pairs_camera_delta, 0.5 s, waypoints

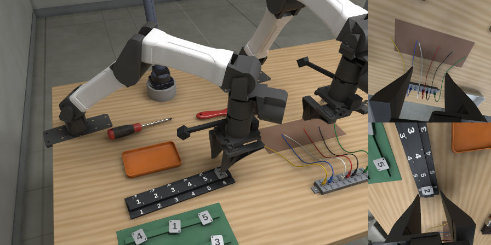R 86 98 786, 2 76 65, -37 -60 71, 48. L 358 -25 848, -2 75 67, 93 -23 28, 75. Camera 657, 0 -74 -67

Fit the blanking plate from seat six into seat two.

R: position x=+9 y=+29 z=+20 rotation rx=+1.7 ry=-0.6 rz=-0.2
